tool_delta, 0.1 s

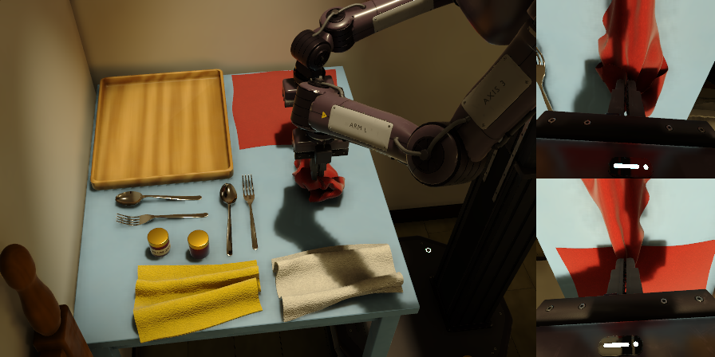R 90 977 1029, 0 100 -1, -99 0 -12, 2. L 108 978 871, 0 100 0, 99 0 12, 3. Base. Camera 1039, 0 75 66, 100 0 0

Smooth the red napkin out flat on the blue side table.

R499500500500500500501 L489505496500500500501 B500500500
